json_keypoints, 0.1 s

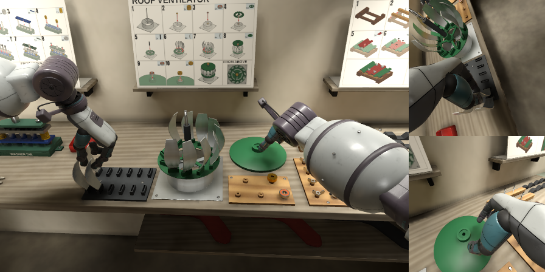R 940 -153 69, 22 49 -84, 91 -41 0, 38, tips 21 18 153, 22 98 154, 8 54 93. L 591 284 112, -16 42 -89, -55 72 44, 0, tips 22 -45 154, 24 -72 156, 9 -55 92. Base. Camera 196 -264 574, 75 36 -55, 41 -91 -3
{"right": {"points": [913.1, -211.2, 170.0, 913.6, -140.6, 68.7, 966.4, -164.5, 68.9], "thumb": [21.3, 17.9, 153.0], "index": [21.5, 98.4, 154.4], "middle": [8.4, 54.2, 92.9]}, "left": {"points": [610.1, 233.2, 218.7, 585.6, 291.2, 116.0, 596.5, 276.8, 107.3], "thumb": [21.6, -45.3, 153.6], "index": [24.5, -72.5, 155.6], "middle": [8.9, -54.5, 92.3]}, "base": [0.0, 0.0, 0.000]}

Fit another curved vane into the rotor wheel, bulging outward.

{"right": {"points": [913.2, -211.2, 170.0, 913.5, -140.5, 68.7, 966.5, -164.6, 68.8], "thumb": [21.8, 18.7, 153.0], "index": [21.1, 97.6, 154.5], "middle": [8.4, 54.8, 92.4]}, "left": {"points": [610.2, 233.2, 218.7, 585.7, 291.1, 116.0, 596.6, 276.8, 107.2], "thumb": [21.6, -50.3, 153.6], "index": [25.5, -65.5, 155.6], "middle": [8.9, -54.5, 92.4]}, "base": [0.0, 0.1, 0.000]}
